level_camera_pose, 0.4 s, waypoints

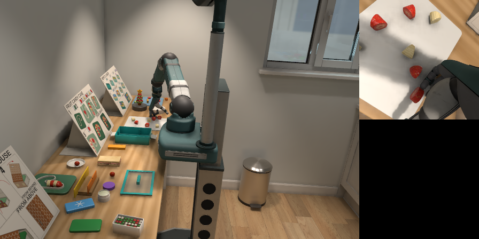R -84 733 1960, 60 80 -7, -79 60 10, 51, tips 18 -7 124, 16 74 108, 6 44 74. Base. Camera 1621, 2 36 93, 100 -6 0
R479683740560580493421560510051t500500500i500500500m500500500 B500500500

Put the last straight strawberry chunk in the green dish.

R479683740560580493421560510034t495518503
